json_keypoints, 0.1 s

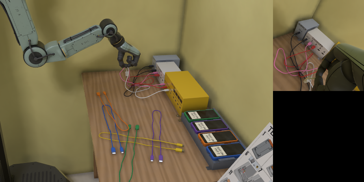R 593 89 141, -3 4 -100, 98 20 -2, 0, tips 23 48 130, 26 63 132, 8 54 76, -13 51 68. Base. Camera 269 -1333 830, 22 84 -49, 97 -23 5
{"arm": {"points": [596.4, 84.2, 260.8, 583.1, 87.5, 141.1, 602.7, 91.4, 140.7], "thumb": [22.7, 48.2, 129.5], "index": [25.6, 62.6, 131.8], "middle": [7.8, 53.8, 75.9], "ring": [-13.3, 51.3, 67.7]}, "base": [0.0, 0.0, 0.000]}

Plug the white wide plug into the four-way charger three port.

{"arm": {"points": [573.4, 94.5, 254.6, 559.2, 99.0, 135.1, 579.5, 101.9, 134.6], "thumb": [24.2, 64.2, 119.6], "index": [28.2, 46.8, 120.9], "middle": [7.8, 53.3, 76.4], "ring": [-13.3, 50.7, 67.9]}}
